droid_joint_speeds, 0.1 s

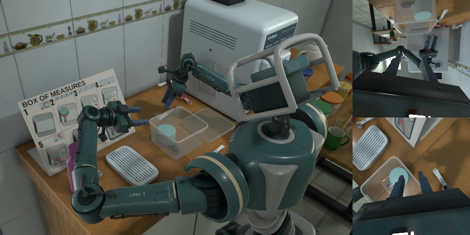R joints 71 22 -48 77 -109 95 -17, 583 -88 162, 18 37 -91, 88 -48 -2, 36. L joints 73 53 -63 91 142 -68 -83, 482 123 247, -8 -94 -34, 95 -17 27, 51. Torso joints 330. Base. Camera -286 709 956, 57 -57 -59, -67 -74 6

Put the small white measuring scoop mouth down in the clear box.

[0.00, 0.05, 0.00, -0.21, 0.08, -0.04, -0.39, 0.67, -0.10, 0.01, 0.04, 0.12, -0.05, 0.24, -0.10, 0.54, 0.000, 0.000, 0.000, 0.00]
